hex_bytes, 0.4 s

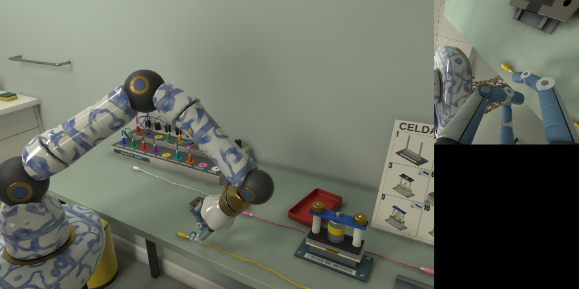R -79 571 746, -57 71 41, 57 71 -42, 24, tips 0 21 119, 17 9 146, -17 10 147. Base. Camera 626, -2 41 91, 100 5 0

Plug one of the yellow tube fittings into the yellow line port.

7F8832822800800800D4F800800800800800800800800800800800800
